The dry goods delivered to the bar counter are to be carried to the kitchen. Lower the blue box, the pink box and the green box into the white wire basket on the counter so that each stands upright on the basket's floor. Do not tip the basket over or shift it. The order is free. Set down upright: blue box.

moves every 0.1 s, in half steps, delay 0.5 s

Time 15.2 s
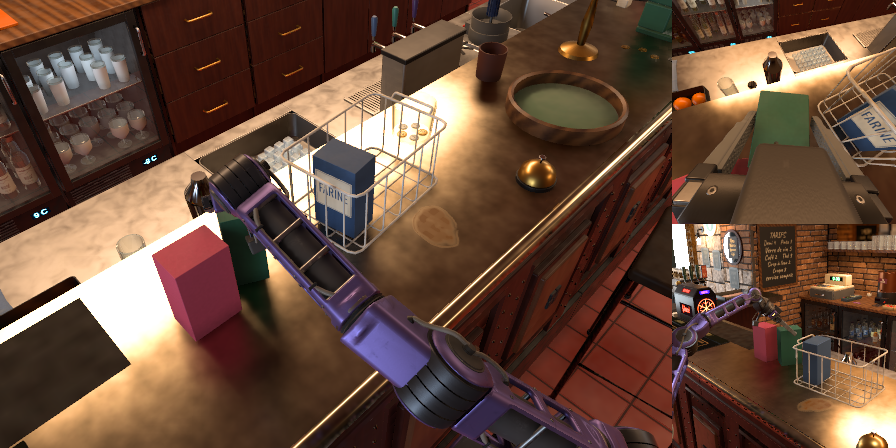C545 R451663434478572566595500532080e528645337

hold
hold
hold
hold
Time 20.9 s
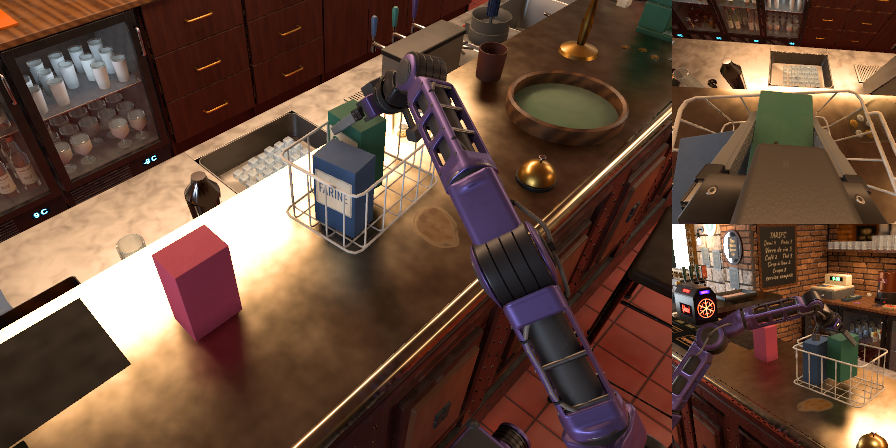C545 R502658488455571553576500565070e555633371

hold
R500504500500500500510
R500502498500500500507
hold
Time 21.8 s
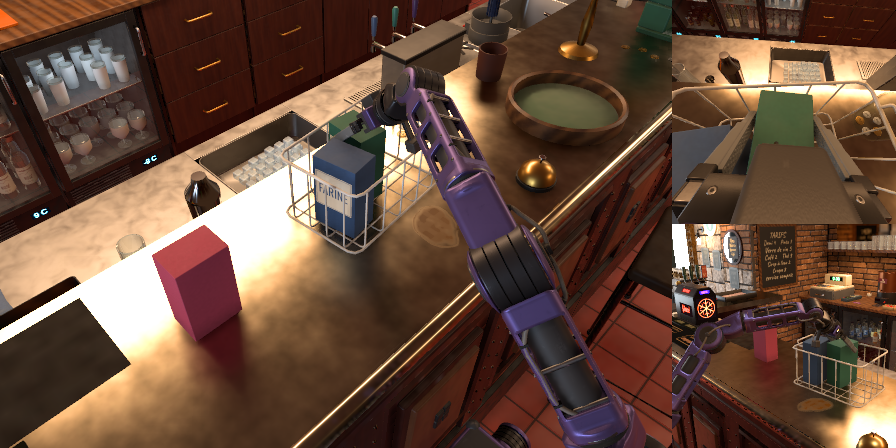C545 R503662487455572553576500565077e554633370

R516446470500496500500
R511442462500492500500
R493448450503484504500
R474458441505476505500
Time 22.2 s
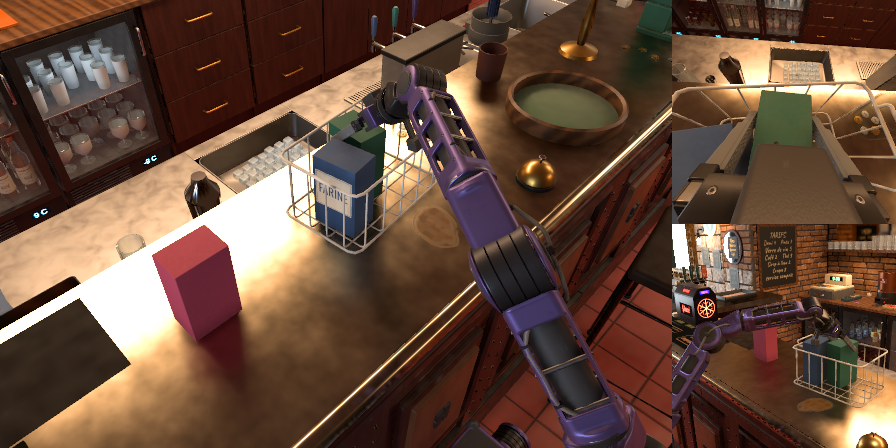C545 R504660486455572553576500565077e555631369

R457472435507468507500
R447482437507464507500e516478472
R443490437505464509500e513484478
R441494437505464509500e512488486
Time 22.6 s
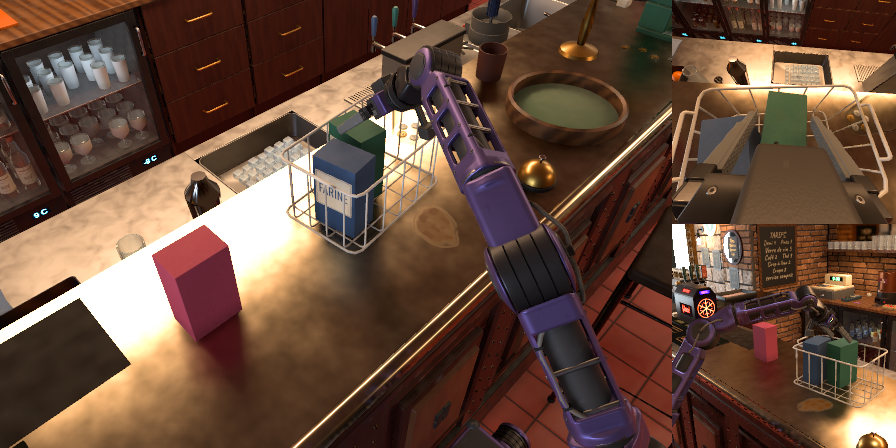C545 R506648479452571552573500568080e560626364

R443496439505464509500e511494492
R441498437503462510500e508496497
R441498437502462512500e503498504
R443498439502464512500
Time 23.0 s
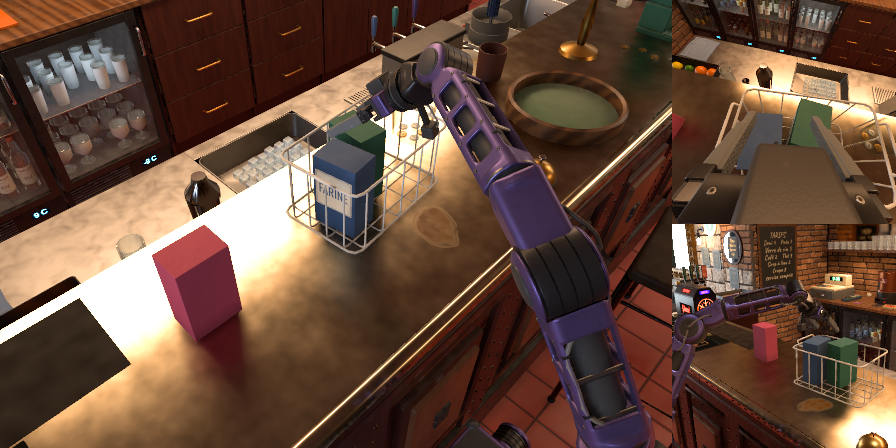C545 R497642465437566542555499584080e564621357

R443500439501464510500
R443498437501464510500
R443500437500462512500
R443500437500462512500
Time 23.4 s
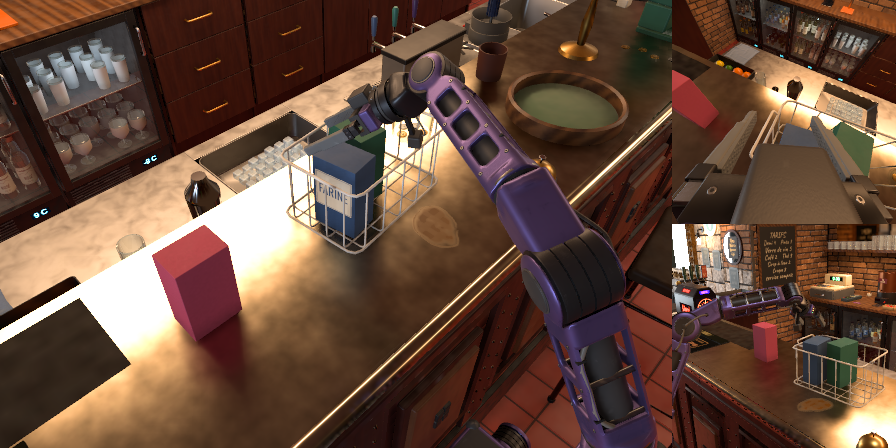C545 R484641452423559525530500595080e566620356

R443500439500464512500
R445500437497464510500
R447500439495464511500
R447504441495464511500e466536531
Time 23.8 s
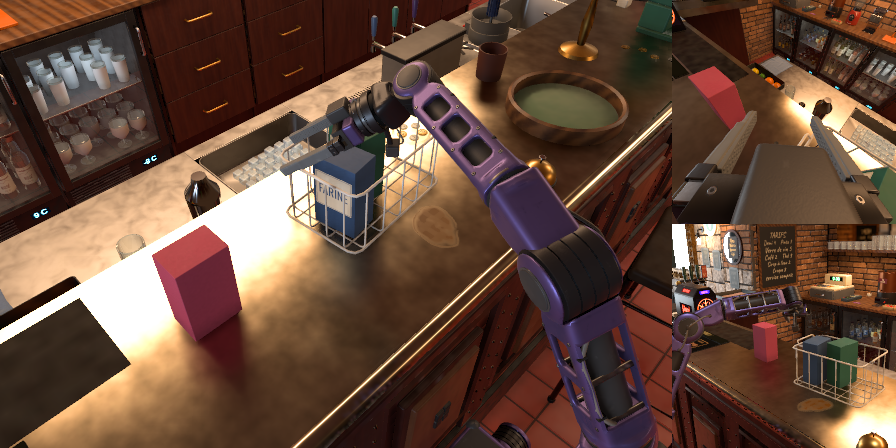C545 R472641438415553504504500600080e564621359

R451506440496464513500e462540531
R454510442496464513500e461544538
R459514449494464513500
R464520457491466511500
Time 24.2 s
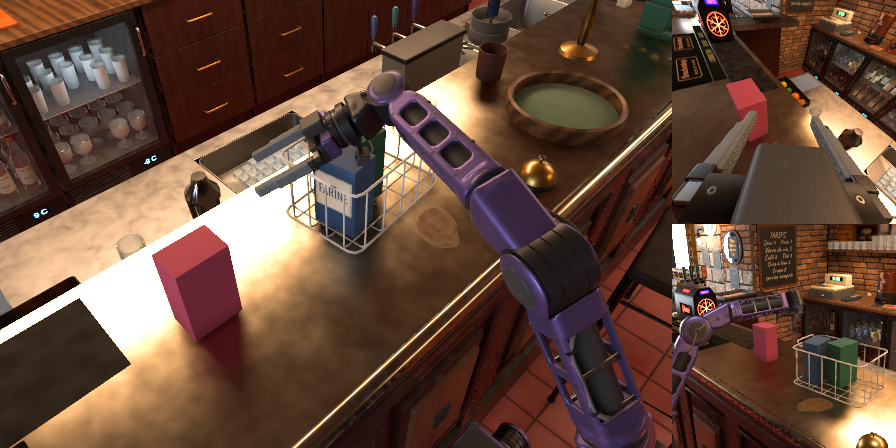C545 R460641425413545479477500597080e559626364

R471526466491468511500
R478526473493472509500
R485520482495480507500
R492512489497488505500
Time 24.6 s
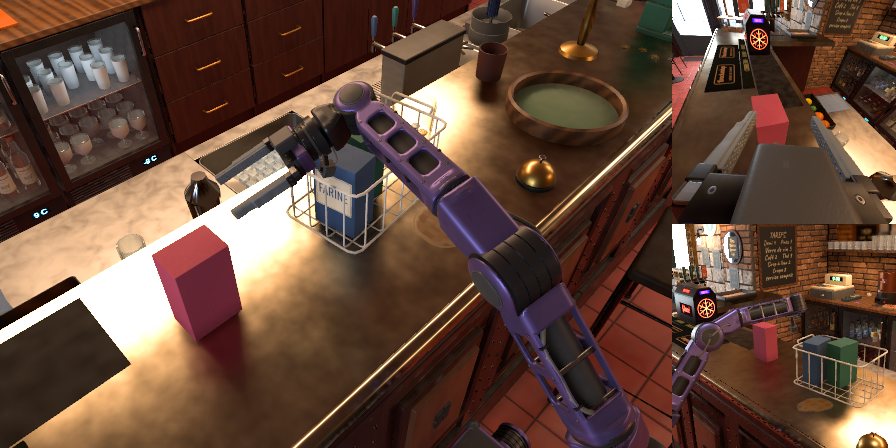C545 R450642412419537455452500588080e551636372

R497506494496494503500
hold
hold
hold
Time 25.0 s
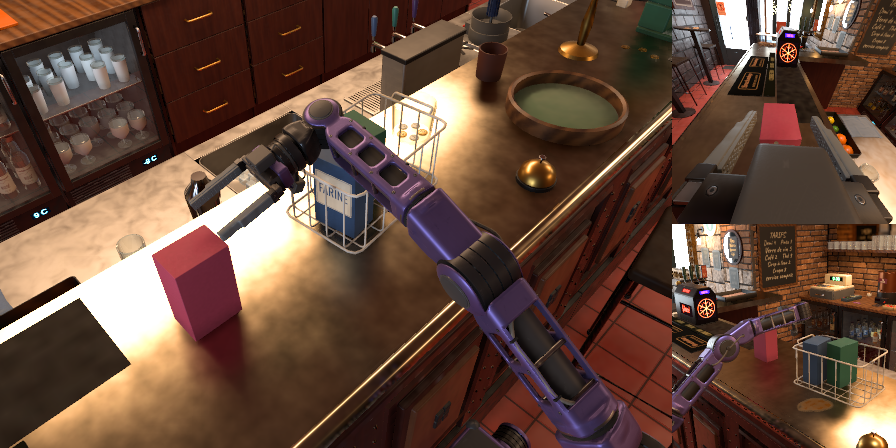C545 R444648405428529436434500575080e545649381

R500500500
R500500498
R495506493502500500500
R486514488504500497500
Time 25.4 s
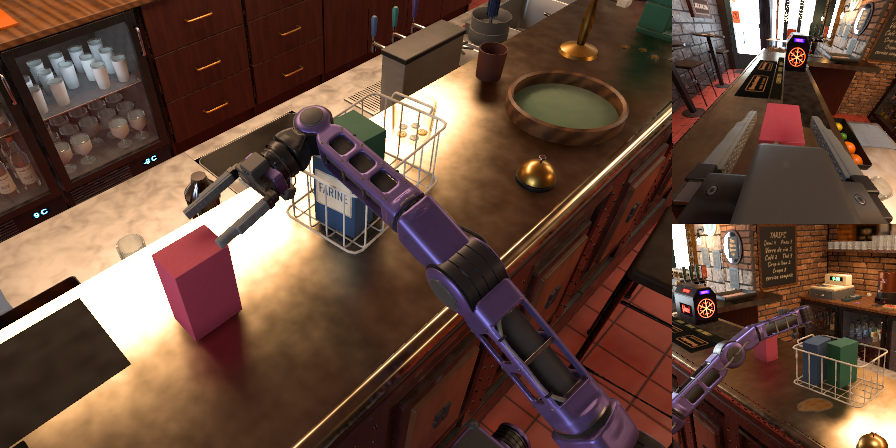C545 R444649404430526433431500572080e544651382

R477526479505500493500
R470538472507500491500
R472540472509500491500
R477534477509500493500
R481526482507500493500
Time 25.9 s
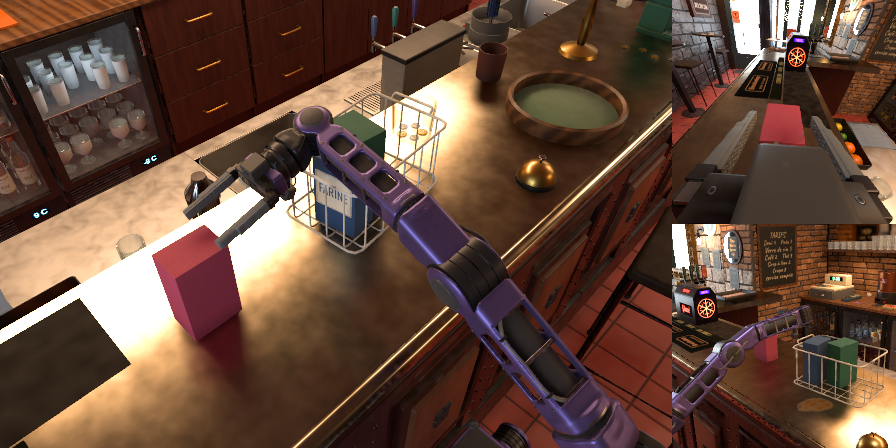C545 R443650403430527433431500572080e544650381

R486520488505500495500
R491514491
R495508495502500498500
hold
